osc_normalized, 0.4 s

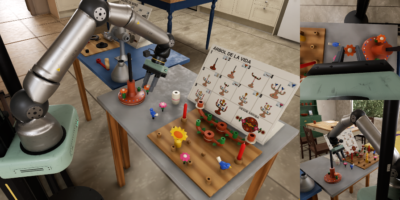R 465 222 925, -42 -33 -85, -61 79 0, 35. Base. Camera 372 -649 1514, 9 79 -60, 99 -12 -1

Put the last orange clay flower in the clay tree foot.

[0.078, 0.482, 0.008, 0.005, -0.005, 0.275, 0.45, 0.000, 0.000, 0.000]
